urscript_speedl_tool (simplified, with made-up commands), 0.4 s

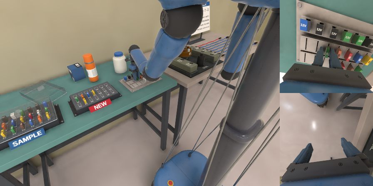R 674 567 1002, 0 100 0, -74 0 67, 94. L -60 576 973, 0 100 0, 78 0 62, 22. Base. Camera 614, -4 60 80, 100 6 0

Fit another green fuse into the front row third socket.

right: speedl(in_tool([0.000, 0.000, 0.000, 0.00, 0.00, 0.00]), a=5)
right: rq_move(0)
left: speedl(in_tool([0.000, 0.000, 0.003, 0.00, 0.00, 0.00]), a=5)
left: rq_move(254)
set_base([0.000, 0.000, 0.000])
